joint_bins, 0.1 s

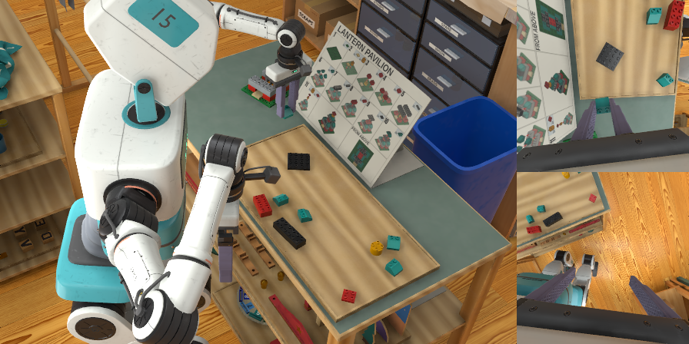R joints 134 68 -85 131 -45 111 -107, 240 -260 1063, 0 0 -100, 0 -100 0, 128. L joints 87 79 -85 106 90 -91 -28, 407 420 854, 0 -1 -100, -82 -57 0, 30. Torso joints 281. Base. Camera 251 -1136 2146, 4 71 -70, 100 -2 3

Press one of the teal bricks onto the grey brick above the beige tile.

128 128 128 128 128 128 128 255 126 136 129 121 128 129 117 1 128 128 128 128
